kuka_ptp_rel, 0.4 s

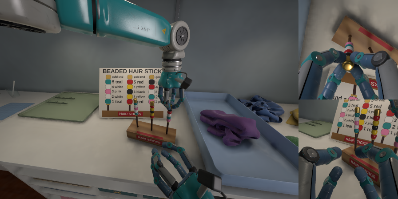R joints 26 32 -96 109 -74 -67 -119, 322 -30 145, 85 52 0, 37 -61 -70, 29, tips 0 -21 123, 22 0 124, 0 21 123, -22 0 124. L joints 85 0 -80 45 -87 79 -151, 476 -77 196, -9 -6 -99, -86 51 5, 12, tips 0 13 122, 13 0 122, 0 -12 122, -12 0 122. Torso joints 560. Base. Head 0 30. Camera 167 0 399, 87 0 -50, 0 -100 0

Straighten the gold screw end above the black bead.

R: GRIP(29.6)
L: GRIP(13.4)
L: SET_thumb({thumb_x 0.0, thumb_y 5.3, thumb_z 2.0})
L: SET_index({index_x 7.6, index_y 0.0, index_z 2.5})
L: SET_middle({middle_x 0.0, middle_y -8.4, middle_z 3.3})
L: SET_ring({ring_x -8.5, ring_y 0.0, ring_z 3.1})
